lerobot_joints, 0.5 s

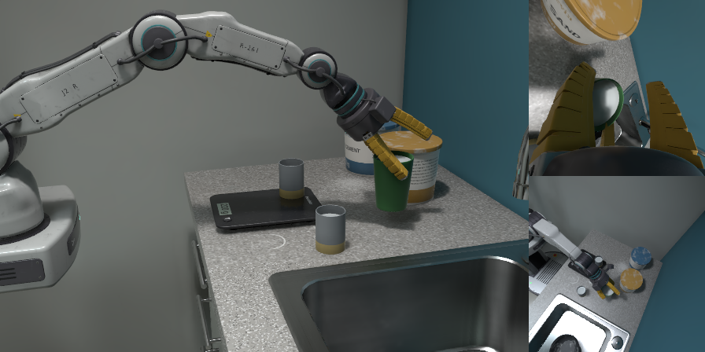R joints 6 57 53 25 90, 791 -72 135, 70 -7 -71, 71 -7 70, 82. Torso joints 528. Camera 330 -1017 477, 19 92 -34, 98 -21 -3
{"j1.pos": 5.7, "j2.pos": 57.2, "j3.pos": 53.3, "j4.pos": 24.7, "j5.pos": 89.9, "grip.pos": 81, "t1.pos": 527.7}

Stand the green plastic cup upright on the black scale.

{"j1.pos": 5.5, "j2.pos": 49.5, "j3.pos": 69.4, "j4.pos": 16.1, "j5.pos": 89.7, "grip.pos": 66, "t1.pos": 527.9}
